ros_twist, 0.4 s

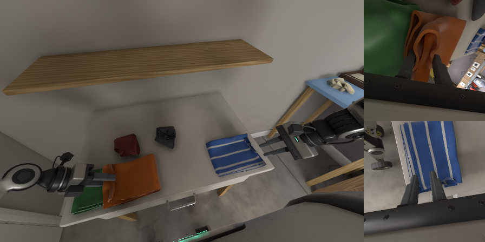R 268 -375 919, 25 44 -86, 96 -1 27, 22. L 323 198 856, 3 -66 -75, 3 -75 67, 33. Base. Head -14 49. Camera 116 -19 1344, 64 -16 -75, -25 -97 0

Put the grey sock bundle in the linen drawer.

right_twist: {linear: {x: 0.000, y: 0.000, z: 0.000}, angular: {x: 0.00, y: 0.00, z: 0.00}}
right_gripper: {position: 0.022}
left_twist: {linear: {x: 0.000, y: 0.049, z: 0.017}, angular: {x: 0.00, y: 0.00, z: 0.00}}
left_gripper: {position: 0.033}
cmd_vel: {linear: {x: 0.000, y: 0.000}, angular: {z: 0.000}}
head: {pan: 0.00, tilt: 0.00}
